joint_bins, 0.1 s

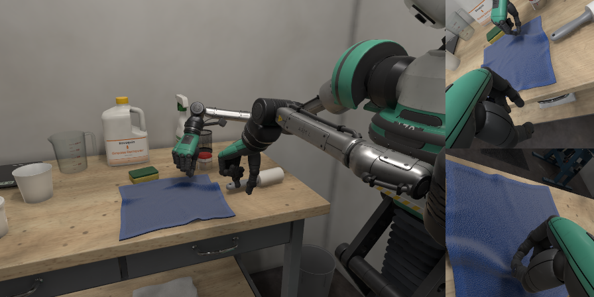R joints 14 54 7 72 85 -84 -70, 441 -495 51, 0 1 -100, 62 79 1, 0, tips 17 43 120, 17 53 121, 6 43 69, -10 41 61, -21 40 56. L joints 80 13 -84 99 72 -60 14, 383 -166 155, -1 1 -100, -30 95 1, 14, tips 15 -26 124, 15 -67 125, 6 -44 74, -10 -40 66, -21 -39 60. Torso joints 359. Camera 624 416 469, -30 -90 -33, -95 31 -1

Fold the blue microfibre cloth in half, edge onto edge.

137 124 121 132 125 130 127 22 127 116 133 126 139 133 128 128 131 128 128 130 128 128 129 128 121 125 120 130 132 122 37 128 128 128 128 128 128 128 128 128 128 128 128 128 128 128 129
